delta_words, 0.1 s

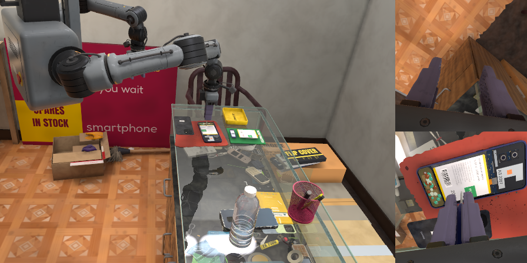R 108 692 1336, 0 100 0, 12 0 -99, 9. L -235 662 1649, 0 100 0, 83 0 56, 50. Base. Camera 1723, 5 50 87, 100 -9 0

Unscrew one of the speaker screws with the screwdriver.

R right 4 away 9 cw 28 close 9 L right 0 B500500500
